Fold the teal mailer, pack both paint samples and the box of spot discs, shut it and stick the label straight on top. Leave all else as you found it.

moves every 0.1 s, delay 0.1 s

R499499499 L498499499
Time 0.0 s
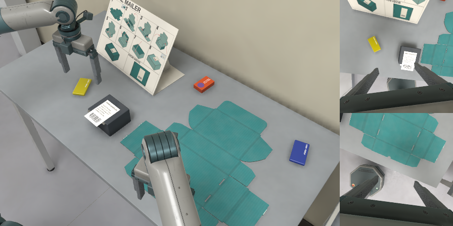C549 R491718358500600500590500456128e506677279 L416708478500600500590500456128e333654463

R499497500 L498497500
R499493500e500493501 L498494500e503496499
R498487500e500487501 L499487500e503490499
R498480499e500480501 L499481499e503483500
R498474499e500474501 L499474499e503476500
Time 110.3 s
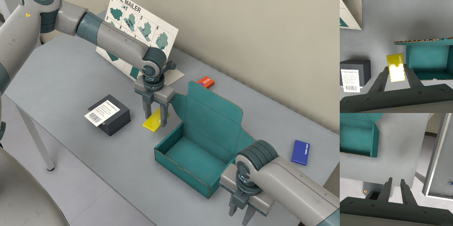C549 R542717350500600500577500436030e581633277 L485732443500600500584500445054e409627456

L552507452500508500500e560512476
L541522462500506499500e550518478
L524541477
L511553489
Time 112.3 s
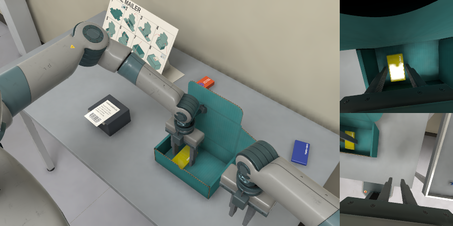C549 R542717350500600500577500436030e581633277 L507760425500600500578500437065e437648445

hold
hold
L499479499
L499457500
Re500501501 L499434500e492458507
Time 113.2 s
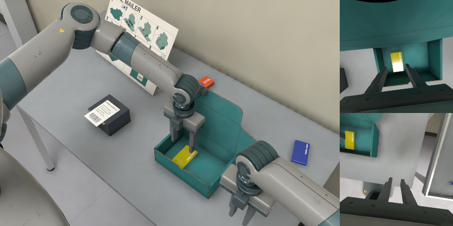C549 R542717349500600500577500436030e581633277 L506737426501600501577500437065e432632448

L456474560503502497503e443483521
L453480564503502497500e438490520
L454483566504502497500e441492516
L459487569504503497500e445498513
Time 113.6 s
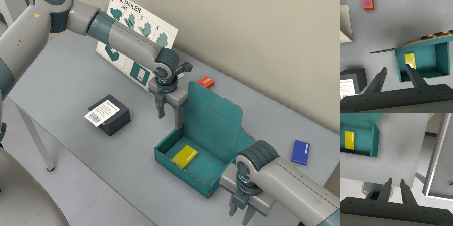C549 R542717350500600500577500436030e581633277 L493727444504600504576499435068e413625455

L467492572504503496505e456501509
L481499571504502496500e473509506
L493506566504502497500
L500507546
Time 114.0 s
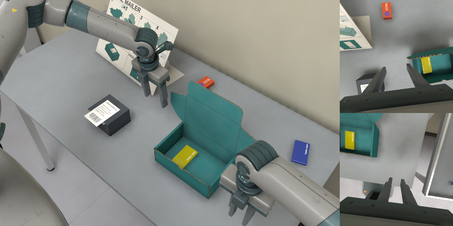C549 R541717350500600500577500436030e581633277 L482724466509599507574498432073e396624458

L502504525
hold
hold
hold
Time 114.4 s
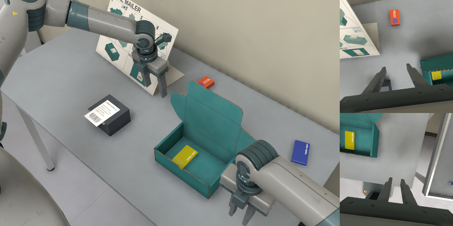C549 R542717350500600500577500436030e581633277 L482726478510599509573499431073e396627459

hold
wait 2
L500500499
hold
hold
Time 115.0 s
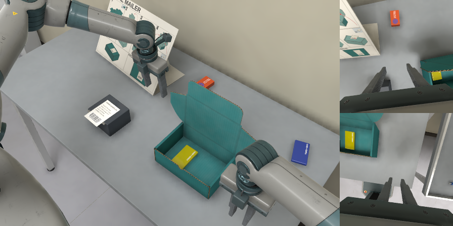C549 R542717350500600500577500436030e581633277 L482726478510599510573499431073e396627459

hold
hold
B506500499
B517500499
B529500498
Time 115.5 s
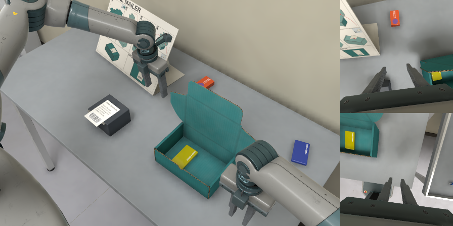C549 R542717350500600500577500436030e581633277 L482726478510599510573499431073e397628459

B538500498
B544501498
L500499500 B546501498
B543501498
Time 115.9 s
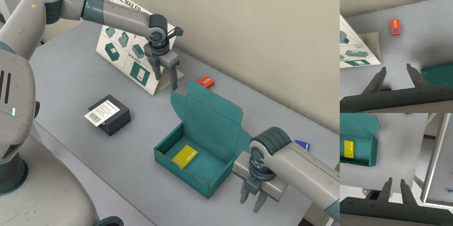C549 R552718361500600500577500436030e591633288 L493727489510599510572499431073e408628470

B537500498
B528500499
B518500499
hold
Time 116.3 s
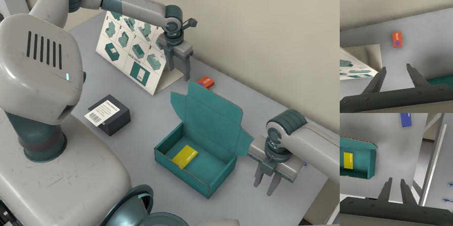C549 R562718372500600500576500436030e601633298 L504726501510599509572499431073e418627482

hold
hold
hold
hold
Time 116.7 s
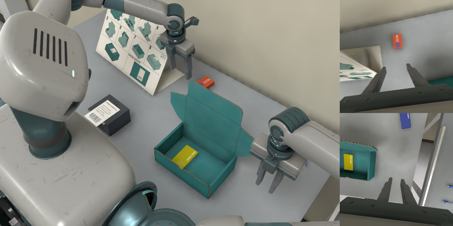C549 R563717373500600500576500435030e602633299 L505725502510599510572499431073e419627484

hold
hold
hold
hold
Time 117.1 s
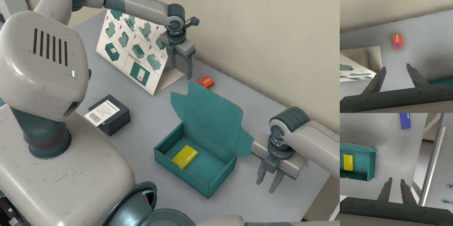C549 R564718373500600500576500435030e602633300 L506726502510599509572499431073e420628484

hold
hold
hold
R512505514500498500500 L515506501501501499500
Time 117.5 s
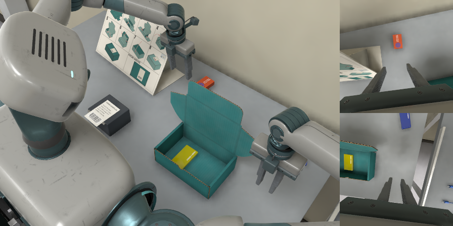C549 R563717373500600500576500435030e602633300 L505726502510599510572499431073e419628484

R526510530500496500507 L530513504503501497503
R540516546500495500500 L545521516504502496500
R548519554500494500508e498508540 L550526530504502496500
R551520557500493500500 L549534539504502496500
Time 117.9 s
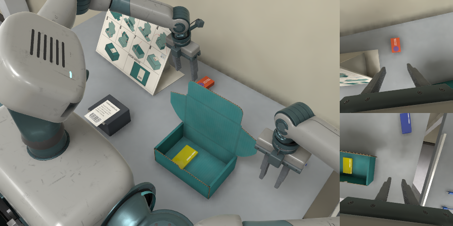C549 R570720381500600499578500438037e602634304 L513729504513599512571499430076e426631483

R551520558501493499508 L544541540505502496500e551543482
R551520558501493499500 L533549531505502496500e544545481
R551520559501493499508 L522550521505502496504
R551521559501493499500 L511538512
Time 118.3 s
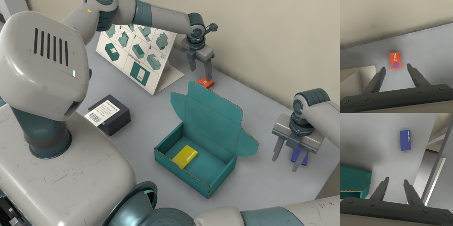C549 R586727400499600499583500444053e600638319 L528742516516598515570499428076e442644479

R550522558501493499508
R547527554501493498500
R544532550502494498516
R535542540502494498500e470535558
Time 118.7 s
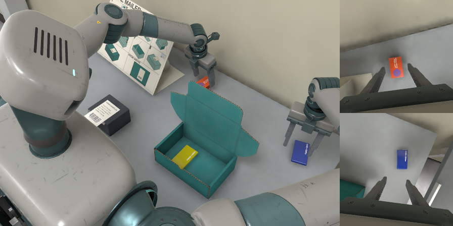C549 R602735419499600499587501451069e595645337 L531752520519597517569500427080e446651476

R526550529502494499500e469538551
R515543516
R507526507501497498500
hold
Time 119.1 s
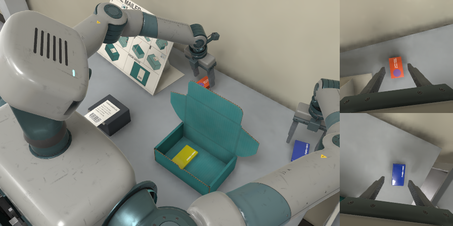C549 R612749430498600499590501457085e585656353 L531752520519597518569500427080e446651476

hold
hold
R500499499
hold
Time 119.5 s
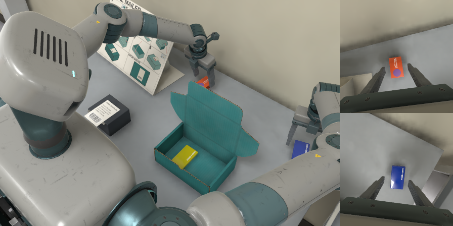C549 R613752431500600500591500458085e585657354 L531752520519597518569500427080e446651476

hold
hold
hold
R498498499 L498498498
R498498500
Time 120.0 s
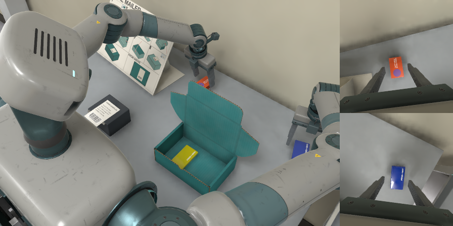C549 R613752431500600500591500458085e584657354 L531752520519597518569500427080e446651476

L498498499
L498498499
hold
hold
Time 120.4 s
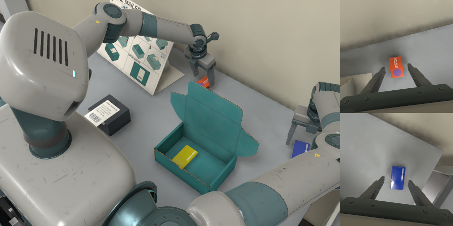C549 R613752431500600500591500458085e584657355 L530752520519597518569500427080e446651476

R502509500500497500500 L498508499
R504519500500494500493 L498517500500499500493
R504525501 L498524500
R502524500500496500500 L499522500
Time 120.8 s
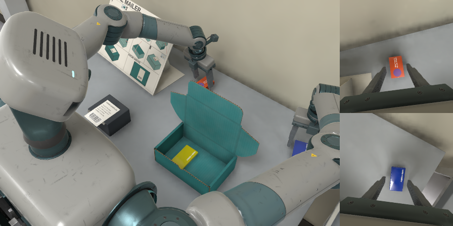C549 R614755432500600500592500461078e583659356 L530755520519597518569500428073e446653476

R500515500 L499515499
hold
hold
R499498498500500499497 L499498498501500500497
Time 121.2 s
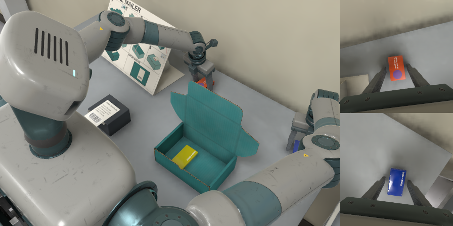C549 R614761432500600500593500463078e580664359 L530760520519597518569500428073e447657475

hold
hold
L499499499
hold
R498498499500500500472 L499499499500500500472
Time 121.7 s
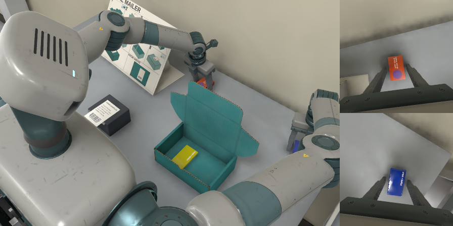C549 R614761432500600500593500463075e580664359 L530760520518597518569500428070e447657475

hold
R498499499
hold
R499488498501500500492 L499488499500500500493
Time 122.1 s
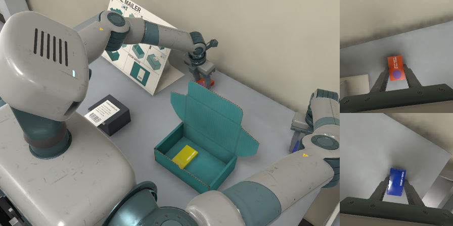C549 R614761432500600500593500463054e580664359 L530760520518597518569500428049e448657475

R499470498 L499470499500500500504e497481503
R499450498 L499450499e493467507
R498437498 L499437497
R498443498 L498443497
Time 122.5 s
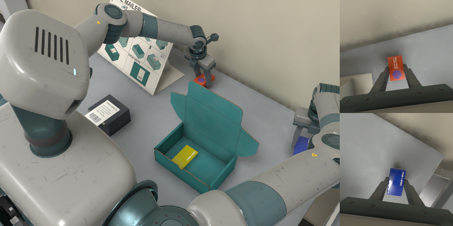C549 R614751432501600501593500463054e583659356 L530751520519597518569500428049e446652476

R498463498 L498463498
R498483499499500501500 L498483499
hold
hold
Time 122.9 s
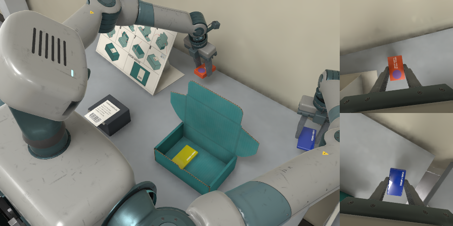C549 R614740432500600500593500463054e586651353 L530739520518597518569500428049e443643478

hold
R486491487500502500500e508491487 L487496486
R473484475500503500500 L474494475
R458477463500504500500 L460491462500499499500
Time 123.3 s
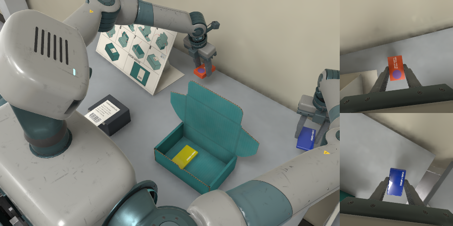C549 R612739431500600500593500462054e587650353 L528739518518597518569501428049e442642479

R448473454500505500500 L451489453499498499500
R443474447500506501500e521478448 L446489447499498500500e453474511
R440477442500507501500e518480448 L443490444499498501500e456475508
R440483439499507502500e514484450 L442490443499498501500e456479506
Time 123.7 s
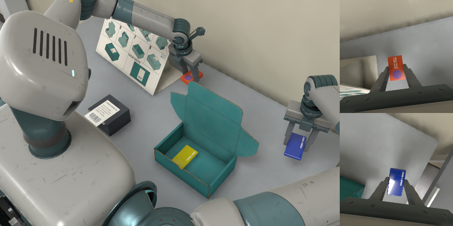C549 R597731416501600501590499457054e595643335 L514736504519596519571500429049e426635483

R439489436499506502500e512490452 L440490442499498501500e453486505
R438493436499506502500 L440489442499498501500e455488503
R434496440499506501500 L440489442499498501500e456492502
R429499455499507501500 L440490442499498501500e460496500
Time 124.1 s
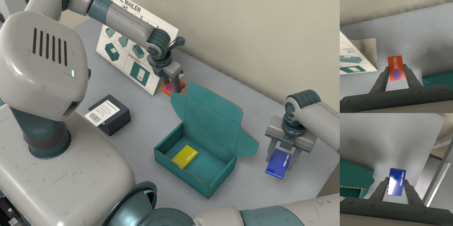C549 R578728396501600501587500451054e600638318 L495733485518596520572500431049e410628485

R424501478499507501500 L441489442499498501500e462499499
R421503504499507501500 L447491439499498501500e472501499
R423504528499506501500 L458492434499498501500e490503500
R426504543500506501500 L478494433499498500500e519504500
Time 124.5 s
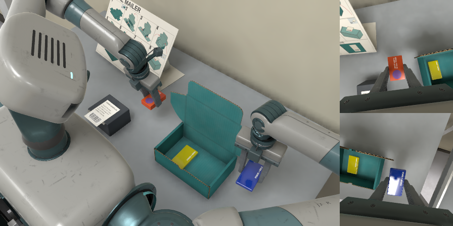C549 R554728390500600500583500444054e600638319 L477729465518596520574500432049e396627484

R430504550500506500500 L502496436499498500500
R436510548500506500500 L516498449
R446520541501505500500 L515499467500499501500
R461535529501504501500
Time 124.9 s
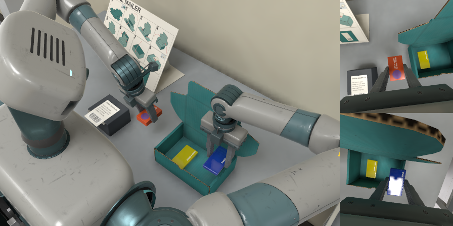C549 R532730405501600499579499438054e591642345 L477728447517597519575500434049e406628485

R476549516e482535525
R489557506
R497558500
R501550498 L501499499
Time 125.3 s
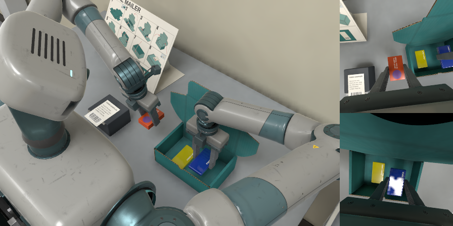C549 R523746411500600499577500436054e584652357 L478728445517597520575500434049e411629485

R501540498
R501526498
R500514499
R500505499501500499511
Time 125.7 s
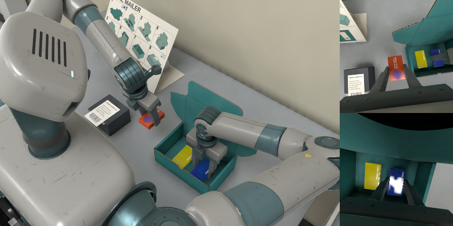C549 R524759411500600500577500436054e582662356 L478728445517597520575500434049e411629485

hold
R499500498500500500500
R500499499
hold
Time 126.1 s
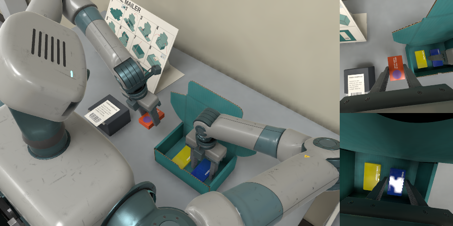C549 R524760411500600500577500436065e582663356 L478728445517597520575500434049e411629485

R500499499
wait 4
R500500499 L500499499
hold
hold
R500480499
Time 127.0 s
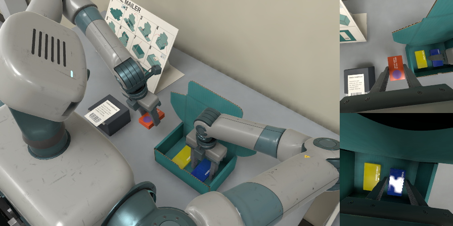C549 R524760411500600500577500436065e582663356 L478728445517597520575500434049e411629485

R500459499e506472501 L500499499
R500437499e509458500
R502429497e510451498 L503499497
R514433488e515457484 L517501486
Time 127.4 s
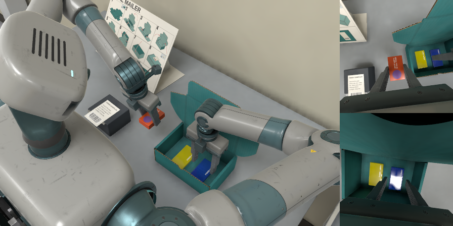C549 R524747411500600500577500436065e583656356 L478728445517597520575500434049e411629485

R528444479500500500494e522463467 L535502473500499500500
R544459467499501500500e528470450 L552502461500498500500
R555471459500501500493e529478438 L561504454
R560477455499501500500e528481431 L560510454500498500500
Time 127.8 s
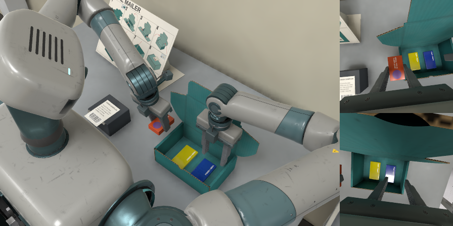C549 R533730405500600500577500436052e590643348 L490729437516597520576500435049e425630483

R561479454500501500492e524485427 L552519459
R560480454e519484426 L534535472500499499500
R559480455499502500492 L517548486
R556481458 L504554495e509544494
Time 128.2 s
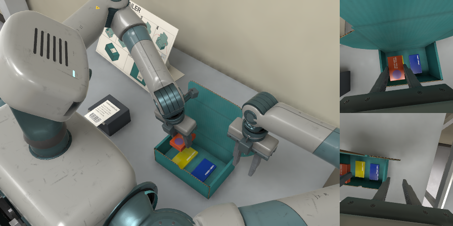C549 R554723390500600501576501435036e599637324 L506737425515597520577501437049e449636476

R550483463499501500494 L499551500e503538496
R534488474 L498541501
R518494485 L498531500
L498518500
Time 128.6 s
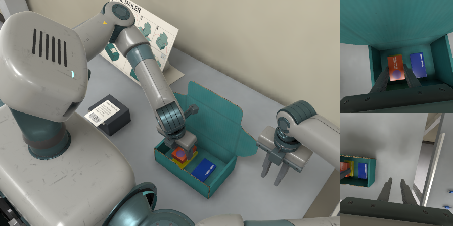C549 R569718379499600500575501434030e602634303 L507753425516597520577500437049e452649474

L498509500500500500511
hold
hold
hold
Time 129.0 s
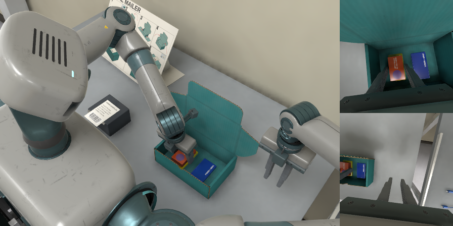C549 R570718378500600500575500434030e602633301 L507756425516597520577500437060e452653473

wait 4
R498498501 L498499501
hold
R498498501
hold
